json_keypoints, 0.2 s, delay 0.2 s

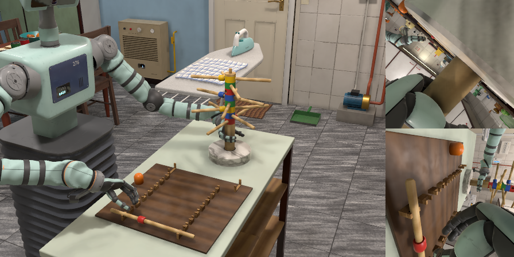R 459 -208 898, 74 -1 -67, 1 100 0, 22, tips 12 22 104, 18 57 105, 4 56 105. L 596 316 917, 96 -27 0, 27 96 0, 36, tips 13 -15 105, 18 -64 105, 4 -64 105. Base. Camera 1142 -1078 1657, -42 80 -42, 89 46 -2
{"right": {"points": [369.6, -207.1, 978.0, 458.4, -229.0, 897.6, 458.8, -187.1, 897.6], "thumb": [12.3, 21.9, 104.1], "index": [18.0, 56.7, 105.1], "middle": [3.8, 56.2, 104.8]}, "left": {"points": [480.8, 349.3, 917.4, 604.0, 343.5, 917.3, 588.5, 289.2, 917.3], "thumb": [12.7, -14.9, 104.5], "index": [17.7, -63.8, 105.3], "middle": [3.8, -64.0, 105.3]}, "base": [0.0, 0.0, 0.000]}

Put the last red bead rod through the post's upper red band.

{"right": {"points": [370.3, -206.3, 974.2, 459.1, -228.4, 893.8, 459.5, -186.5, 893.7], "thumb": [12.4, 21.7, 104.1], "index": [17.9, 56.8, 105.1], "middle": [3.8, 55.8, 104.8]}, "left": {"points": [480.8, 349.2, 917.4, 603.9, 343.3, 917.4, 588.5, 289.3, 917.4], "thumb": [13.0, -14.5, 104.4], "index": [17.7, -63.2, 105.2], "middle": [3.9, -64.0, 104.4]}}
